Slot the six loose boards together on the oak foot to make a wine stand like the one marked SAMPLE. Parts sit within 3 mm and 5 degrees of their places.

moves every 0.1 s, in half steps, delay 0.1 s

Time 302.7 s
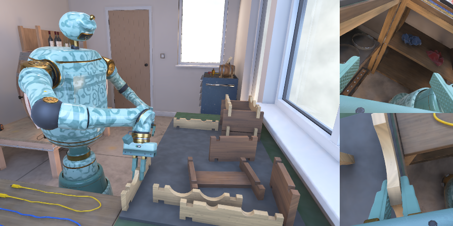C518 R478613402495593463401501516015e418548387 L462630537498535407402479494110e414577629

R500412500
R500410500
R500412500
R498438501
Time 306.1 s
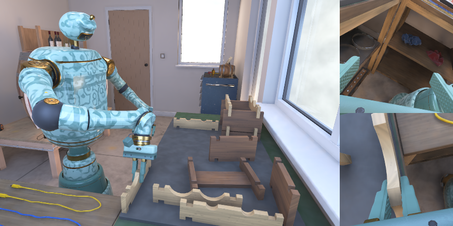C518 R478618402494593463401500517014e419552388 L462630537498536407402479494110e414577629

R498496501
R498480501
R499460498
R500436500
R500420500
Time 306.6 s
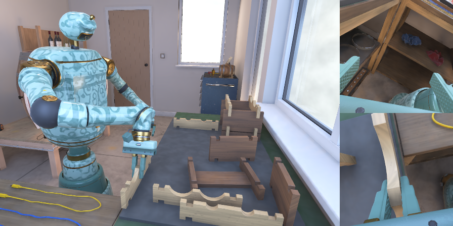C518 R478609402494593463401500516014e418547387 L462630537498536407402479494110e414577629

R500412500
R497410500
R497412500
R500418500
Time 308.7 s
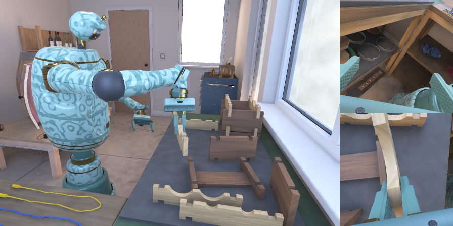C518 R522581429506593463402500483014e471530394 L462630552529536411410479462110e386577622

B525482579
B525483579
B524483577
R498498501499500498500 B523483575
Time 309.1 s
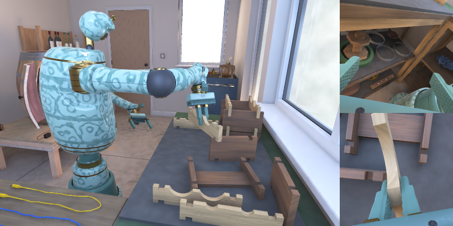C518 R546581457515593466408500460014e505530410 L459630562549536421421479442110e368577612

R499498498 B521484570
B520485564
B518487556
B515489549
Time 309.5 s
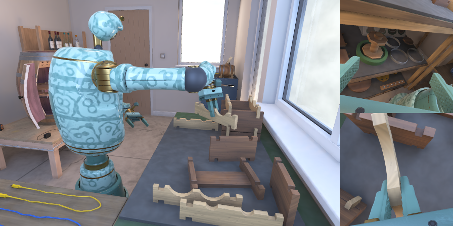C518 R560581483522593469418500443014e530530430 L454630569564536432434479428110e355577601

B512491540
B509493530
B506495519
B503497509
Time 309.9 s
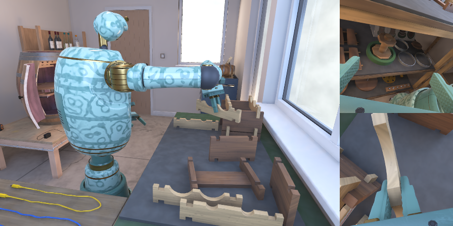C518 R565581497524593471424500435014e540530441 L452630572570536438442479422110e350577594

hold
hold
hold
hold
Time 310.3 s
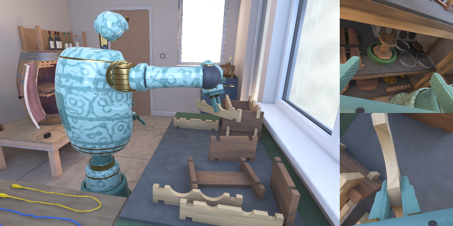C518 R565581498525593472424500435014e540530442 L452630572570535439442479421110e350577594

R496500474500496500500
R492500447500492500500
R486500425500480500500
R487502417500470500500
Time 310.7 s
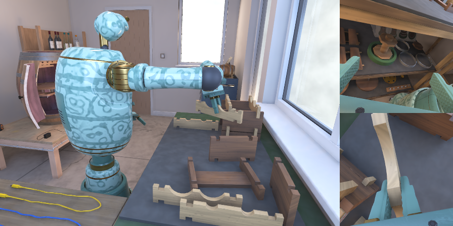C518 R564581488527593474430501429014e539531430 L452630572570535438442479421110e350577594

R487502414498464501500
R487502414498462501500
R487502417500464500500
R487502417500464500500
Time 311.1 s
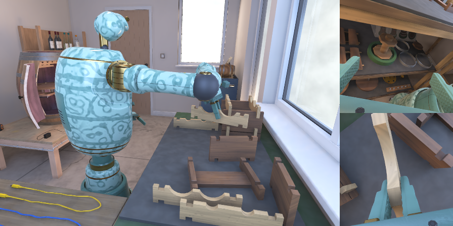C518 R561582469533593482452501412014e530534407 L452630572570535438442479421110e350577594

R487502417498464501500
R486502418498464501500
R484502416500462500500
R484502416500464500500
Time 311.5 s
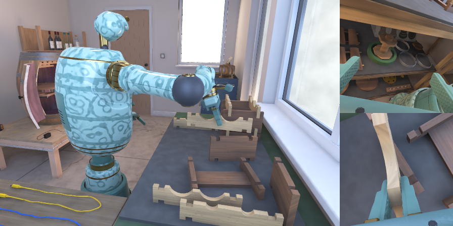C518 R559582451537593492479500402014e513532387 L452630572570535438442479421110e350577594

R486506412500466500500
R487516414500468500500
R488542427500480500500
R490564448500492500500e454502479
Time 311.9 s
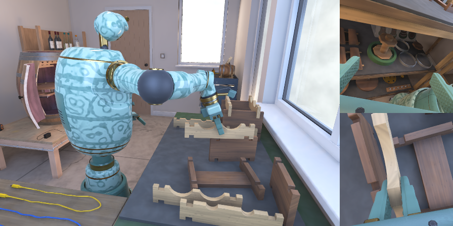C518 R556587433538593500500500400014e492527375 L451630572570535438442479421110e350577594

R495566473
R498552491
R497528500
hold
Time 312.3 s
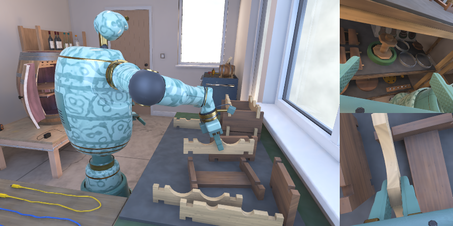C518 R555599429537593500501500400014e491528374 L452630572570536438442479421110e350577594

hold
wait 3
R501498502
hold
hold
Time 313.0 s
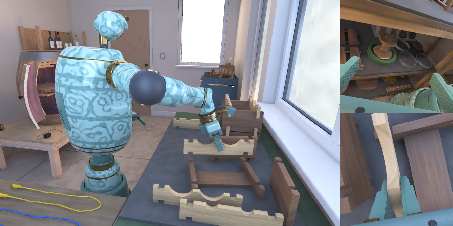C518 R555599430537593500501500400014e491528374 L452630572570536438442479421110e350577594

hold
R502512499
R503528500
R503536500
R502536499
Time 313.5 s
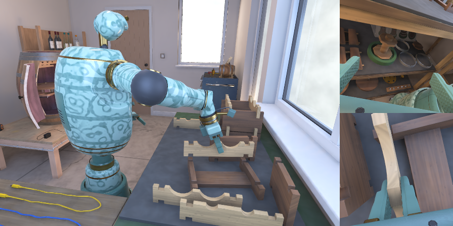C518 R556603430537593500501500400014e493529375 L452630572570536439442479421110e350577594

R499532498
R499524498
R498520501
R498520501
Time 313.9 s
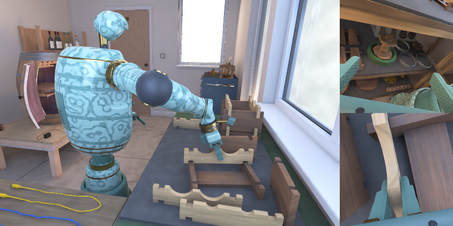C518 R556609429538593500501500400014e496529376 L452630572570536438442479421110e350577594

R500520500
R499518498
Re500506500
hold
